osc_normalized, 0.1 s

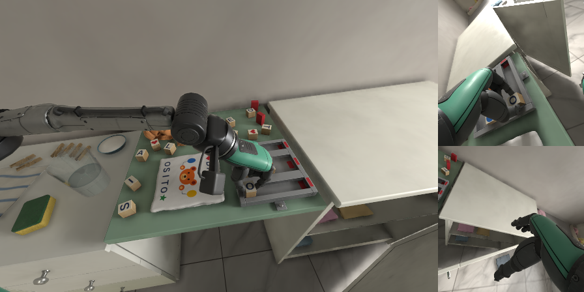R 353 -408 312, 0 0 -100, 100 0 0, 96, tips 15 -12 123, 21 106 124, 4 106 125, -13 107 122, -28 104 102. L 423 23 44, 0 1 -100, -38 93 1, 11, tips 15 -27 124, 16 -60 125, 7 -45 63, -10 -42 56, -22 -42 51. Base. Head 15 28. Camera 212 23 376, 68 22 -70, 24 -97 -7

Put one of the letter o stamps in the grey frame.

[0.000, 0.000, 0.000, 0.000, 0.000, 0.000, -1.00, 0.000, 0.000, 0.000, 0.000, 0.000, 0.000, 0.000, 0.000, 0.000, 0.000, 0.000, 0.000, 0.000, 0.000, 0.000, 0.000, 0.004, -0.012, 0.000, 0.000, 0.000, 1.00, 0.000, 0.000, 0.000, 0.000, 0.000, 0.000, 0.000, 0.000, 0.000, 0.000, 0.000, 0.000, 0.000, 0.000, 0.000, 0.000, 0.000, 0.000, 0.000, 0.000]
